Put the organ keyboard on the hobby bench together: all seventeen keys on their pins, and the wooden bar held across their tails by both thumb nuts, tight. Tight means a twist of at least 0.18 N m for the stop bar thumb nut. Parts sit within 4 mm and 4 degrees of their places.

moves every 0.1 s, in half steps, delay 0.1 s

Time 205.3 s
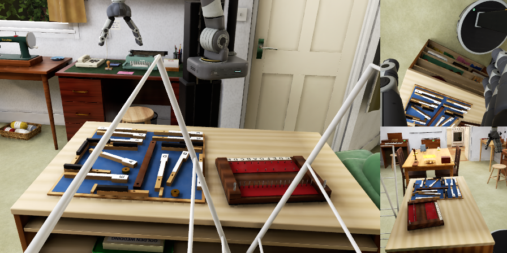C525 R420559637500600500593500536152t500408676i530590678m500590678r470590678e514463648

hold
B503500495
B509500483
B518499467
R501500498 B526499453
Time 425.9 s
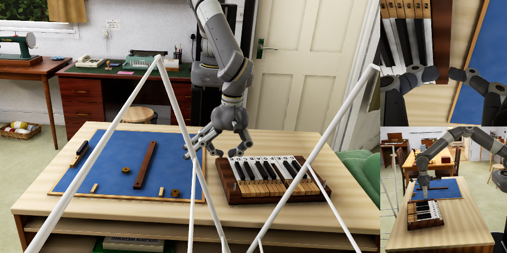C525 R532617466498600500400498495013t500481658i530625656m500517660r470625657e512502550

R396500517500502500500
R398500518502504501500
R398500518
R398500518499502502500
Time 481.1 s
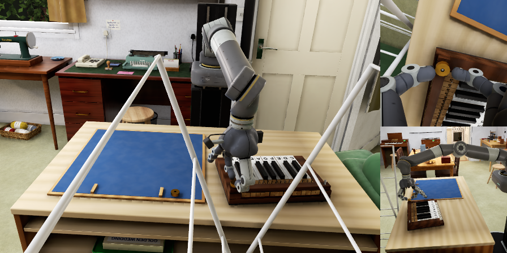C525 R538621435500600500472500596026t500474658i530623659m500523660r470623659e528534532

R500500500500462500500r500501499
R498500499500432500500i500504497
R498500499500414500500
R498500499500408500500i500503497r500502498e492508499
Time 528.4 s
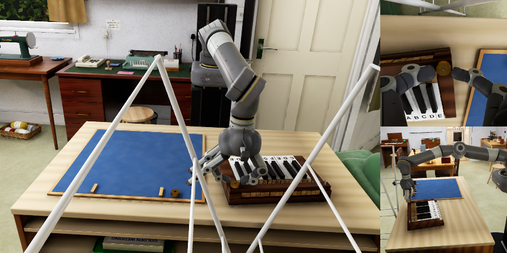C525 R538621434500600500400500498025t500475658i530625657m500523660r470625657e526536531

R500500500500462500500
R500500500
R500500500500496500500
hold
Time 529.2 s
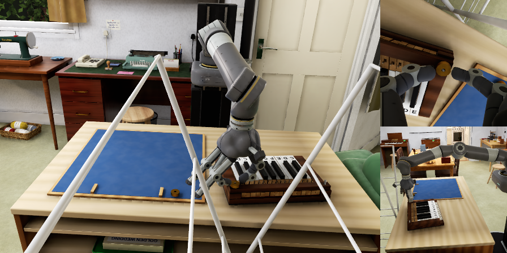C525 R538621435500600500406500465024t500475658i530625657m500522660r470625657e525537531

R500500500501502498500t500504500m500495500
R500502500500512500500t500501499i500499501m500496498r500499501
R500502500500528500500t500504497i500493506m500490495r500496504
R500502500500554500500t500507495m500486492r500493506
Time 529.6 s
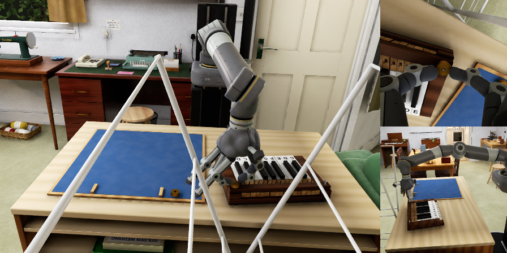C525 R538621435500600500405500469018t500478659i530625657m500519661r470625657e525536531

R500502500500580500500t500508495i500492506m500485492r500491507
R500500500500590500500t500510495i500492506m500484492r500490507
R500500500500594500500i500492506r500494505
R500500500500594500500i500492505r500498501e500498500
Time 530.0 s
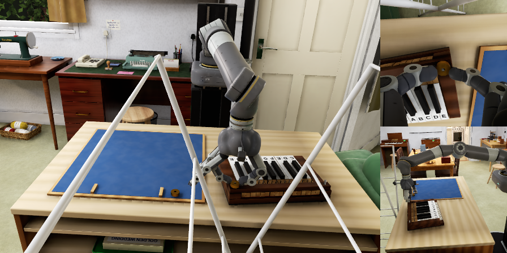C525 R538621435500600500403500523018t500478658i530616664m500519661r470611668e526536532

R500502500500594500500i500492505
R499502502500592500500i500492505r500499501
R499502502500586500500i500492505r500495503
R499502502500564500500i500492505
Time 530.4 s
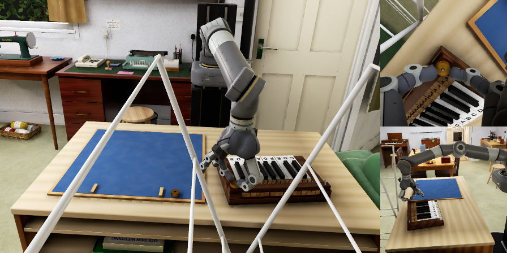C525 R538621435500600499442501582018t500478659i530606671m500519661r470609670e527535532

R499502502502538501500i500493503r500497501
R499502502502516501500r500497501
R499502502500504500500i500497501r500496502
Ri500498501r500494503
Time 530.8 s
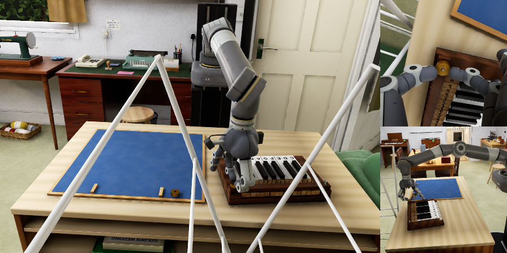C525 R539621435500600500473500596018t500478659i530597675m500518661r470603673e528534532

hold
Rt500507496m500488494r500498501
Rt500503499i500501500m500496498r500502499
Rt500499500i500501499m500501500
Rt500498500m500502500r500503499
Rt500496500m500504500
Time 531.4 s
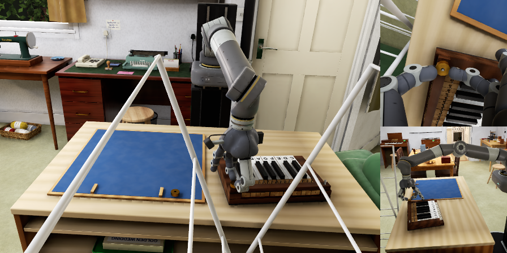C525 R539621435500600499473501596018t500477659i530596676m500518661r470599674e528534532

Rt500496500m500504500
R500498500m500503500
R500498500t500499500i500511495m500502500r500508495
Rt500501500i500515492r500515490
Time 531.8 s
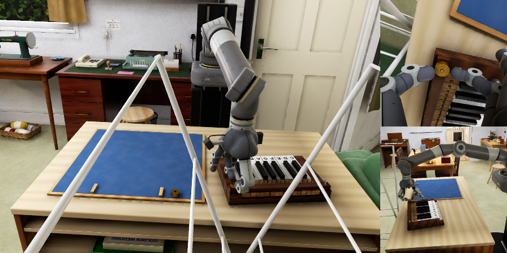C525 R538622435500600499473500596026t500474659i530596675m500522661r470601674e528534532

Rt500501499i500520488m500500499r500517488
R500498500500498500500i500517488r500513491
R500498500500488500500i500513490r500509492
R500500500500474500500t500501500i500508494r500506495
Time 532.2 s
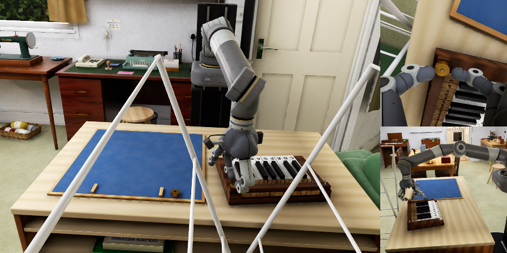C525 R538621435500600499472500596025t500474658i530616664m500523660r470619662e528534532

R500500500500446500500r500505496
R498500499500422500500i500502498
R498500499500410500500r500503497e489512495
R500500500500406500500
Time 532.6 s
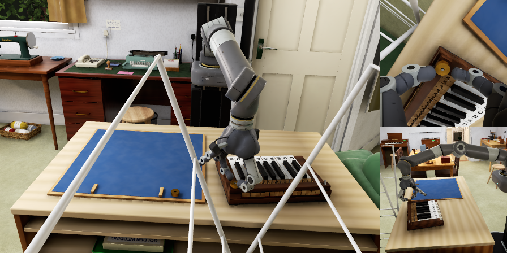C525 R538621435500600499437500578025t500475658i530624658m500523660r470623659e527534532

R500500500500406500500
R500498500500406500500r500503497
R501500498500408500500
R499500497500414500500
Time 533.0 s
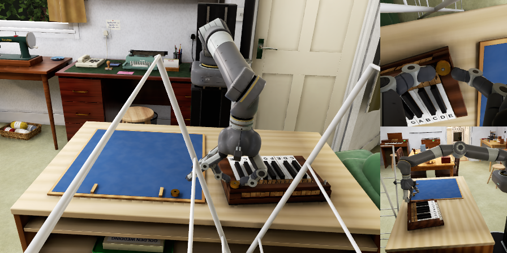C525 R538621435500600500401500516025t500475658i530624657m500523660r470622659e526536532

R500500500500436500500
R500500500500462500500
R500500500500484500500
R500500500
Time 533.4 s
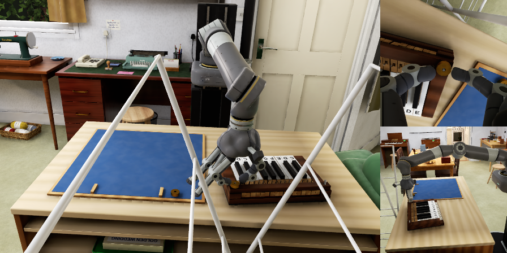C525 R538621435500600500406500467025t500475658i530624657m500523660r470622659e526536531

hold
hold
R500500500500500500500t500505500m500495500r500503497
hold
Rm500495500
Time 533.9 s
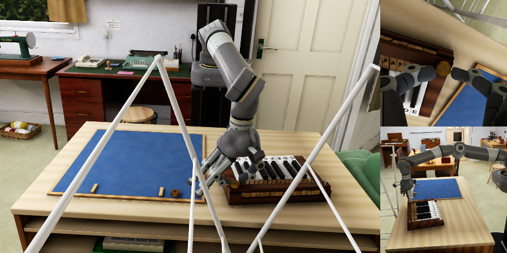C525 R538621435500600500406500465021t500477658i530624657m500521660r470622660e526536531

R500500500500502500500t500500499m500499500r500503497
R500502500500512500500t500502498i500498502m500495497r500502498
R500502500500526500500t500505496i500494505m500489494r500498501
R499500502500554500500t500508496i500493506m500485493r500495504
